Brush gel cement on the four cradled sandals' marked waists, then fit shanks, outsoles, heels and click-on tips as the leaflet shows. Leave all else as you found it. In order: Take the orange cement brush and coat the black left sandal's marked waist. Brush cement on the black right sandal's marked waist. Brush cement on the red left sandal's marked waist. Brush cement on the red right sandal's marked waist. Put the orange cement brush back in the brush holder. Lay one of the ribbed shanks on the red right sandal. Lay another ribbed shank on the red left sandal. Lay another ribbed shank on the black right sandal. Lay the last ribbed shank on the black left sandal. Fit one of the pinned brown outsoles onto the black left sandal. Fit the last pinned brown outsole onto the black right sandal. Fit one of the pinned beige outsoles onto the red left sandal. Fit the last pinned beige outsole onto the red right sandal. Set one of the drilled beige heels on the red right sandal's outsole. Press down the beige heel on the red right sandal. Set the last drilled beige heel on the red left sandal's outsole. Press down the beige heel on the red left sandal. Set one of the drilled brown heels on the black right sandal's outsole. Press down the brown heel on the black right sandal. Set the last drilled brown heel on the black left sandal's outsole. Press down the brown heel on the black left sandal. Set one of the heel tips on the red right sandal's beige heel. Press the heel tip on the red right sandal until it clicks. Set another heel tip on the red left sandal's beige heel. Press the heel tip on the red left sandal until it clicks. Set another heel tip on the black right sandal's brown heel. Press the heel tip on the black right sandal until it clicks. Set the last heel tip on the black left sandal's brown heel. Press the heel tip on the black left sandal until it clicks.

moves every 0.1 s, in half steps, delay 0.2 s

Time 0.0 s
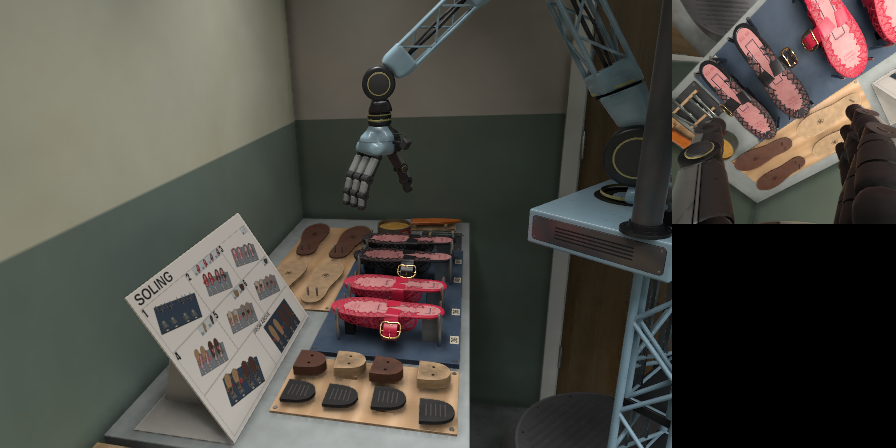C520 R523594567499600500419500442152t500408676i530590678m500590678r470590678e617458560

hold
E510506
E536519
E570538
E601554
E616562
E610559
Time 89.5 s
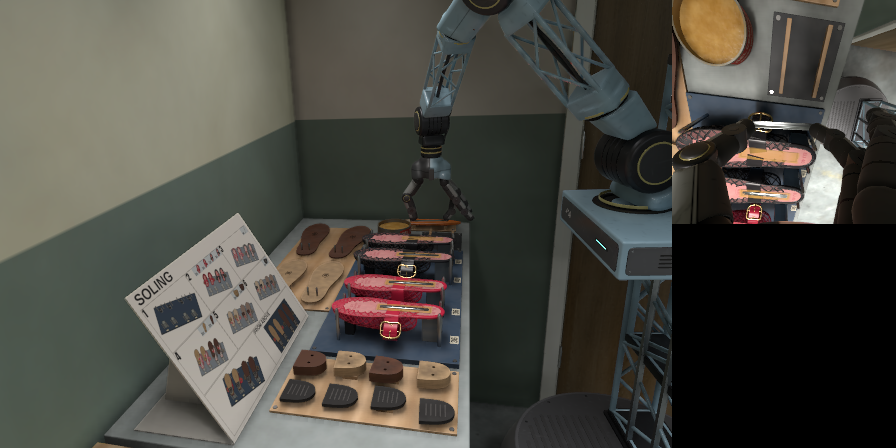C520 R560624601500600500598500481074t500448676i530611668m500545678r470611668e580474520

R476500438498510501500e506498452
R483500464e503500471
R492500481e502500487
R497500495e502500499
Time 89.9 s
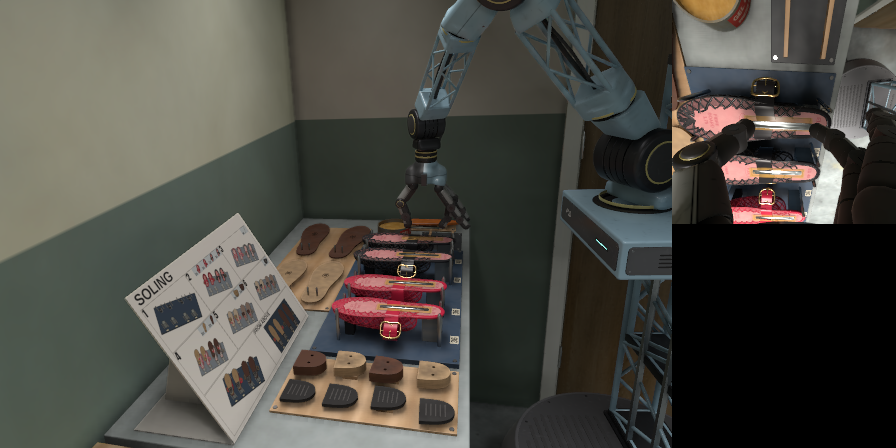C520 R555624588500600500597500474074t500448676i530611668m500545678r470611668e581474509

Re501500502
hold
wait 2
R501500502
hold
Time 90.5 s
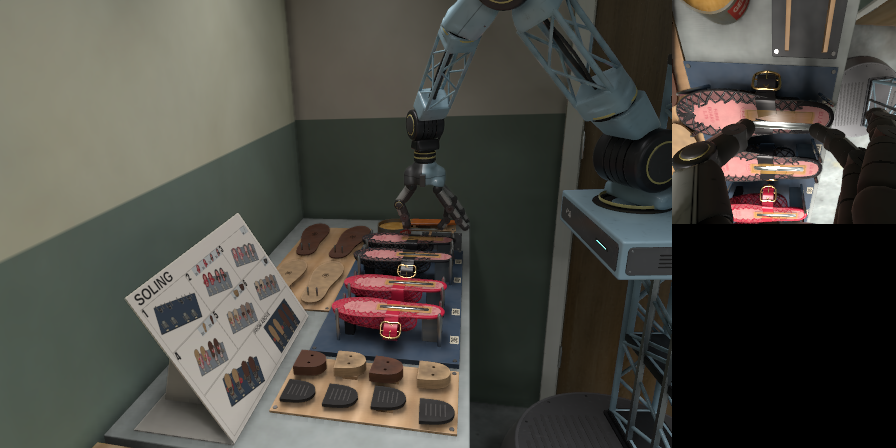C520 R554624587500600500597500475074t500448676i530611668m500545678r470611668e581474509

R502500504
hold
hold
hold
R502502499
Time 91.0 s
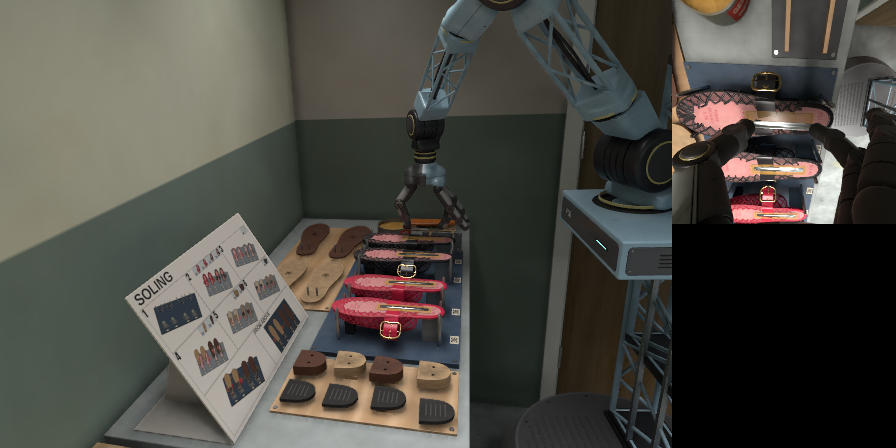C520 R555624587500600500597500475074t500448676i530611668m500545678r470611668e581474510

R500504500
R499512498500498500500
R499518498500496500500
R500524500500496500500
R500522500
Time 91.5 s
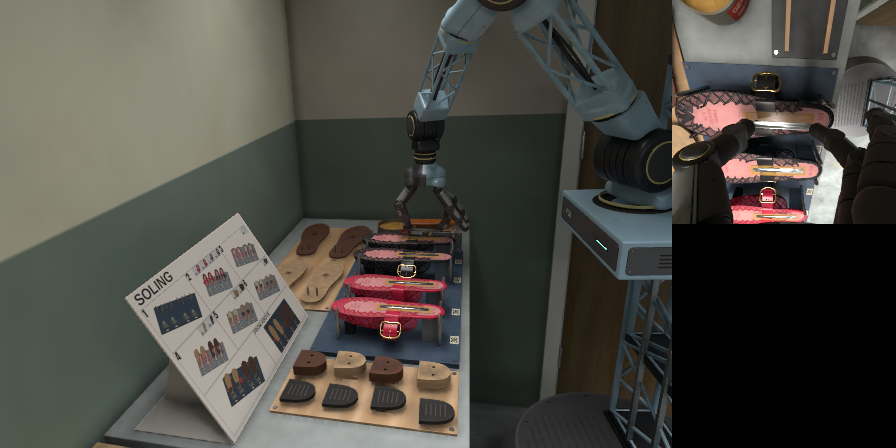C520 R554626587500600500597500476074t500448676i530611668m500545678r470611668e580474510

R499518498500498500500
R500512500
hold
hold
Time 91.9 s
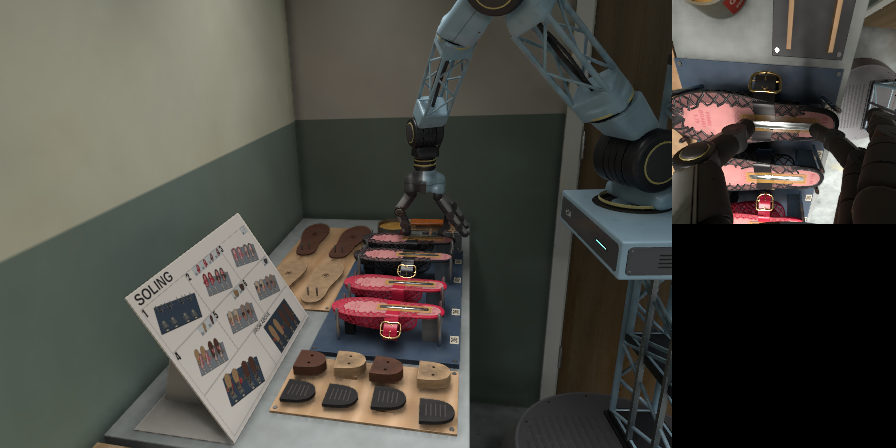C520 R554630587500600500597500477074t500448676i530611668m500545678r470611668e578476512

hold
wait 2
R499500498
hold
hold
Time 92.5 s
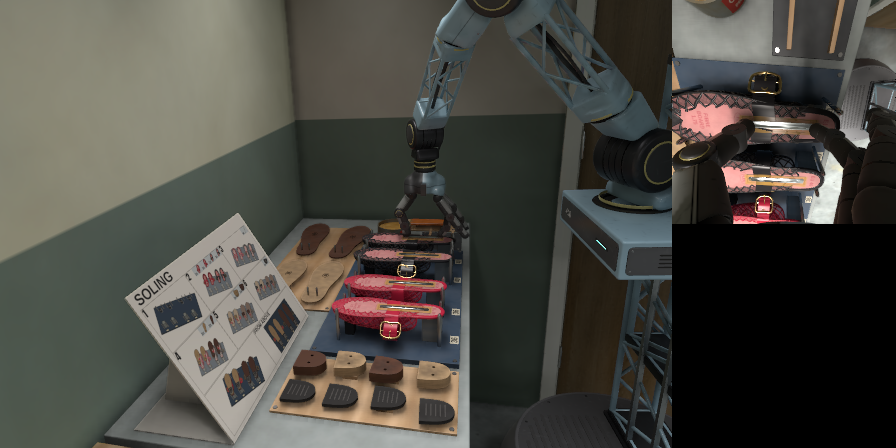C520 R554630587500600500597500477074t500448676i530611668m500545678r470611668e578476512

hold
Rr500505496
Rt500498500i500503498m500501500r500510493
Rt500490500i500509493m500512501r500507494
Rt500485500i500513490m500519500
Rt500486500i500511491m500518500r500510491
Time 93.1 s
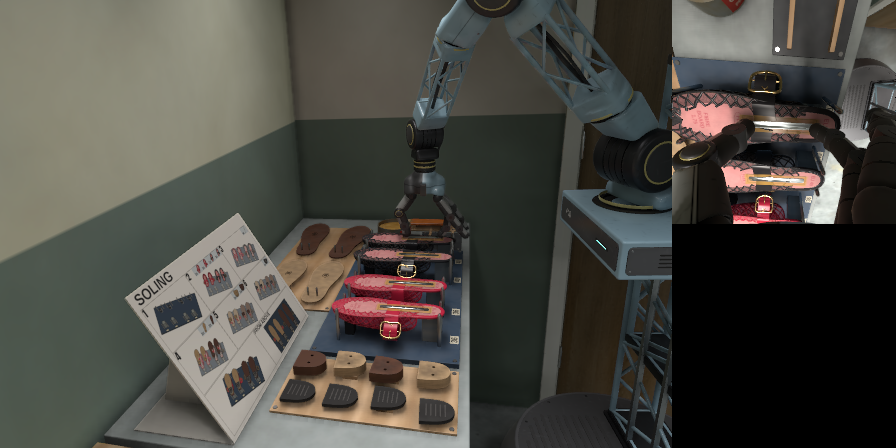C520 R554630587500600500597500477078t500446676i530613666m500547678r470616665e578476512

Rr500512490
hold
Rr500505496
Rr500502498
